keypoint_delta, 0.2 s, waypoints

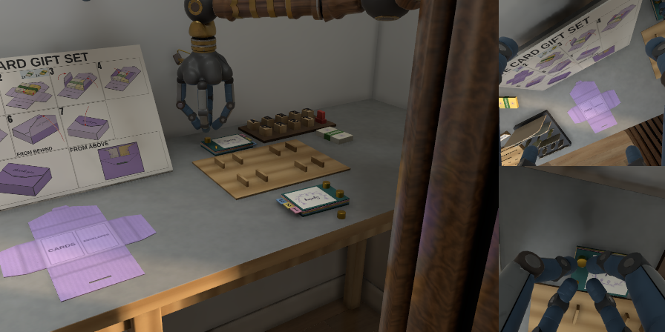R -107 402 1191, 0 100 1, 100 0 -4, 23, tips 0 -21 179, 21 0 179, 0 21 179, -21 0 179. L -362 64 974, 0 100 5, 67 -3 74, 195, tips 0 110 179, 110 0 179, 0 -110 179, -110 0 179. Camera 470, 0 40 92, 100 0 0

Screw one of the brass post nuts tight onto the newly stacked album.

R500498500499500481501500519t500500499i500500500m500499500r500500500 L500500500500500500500501500
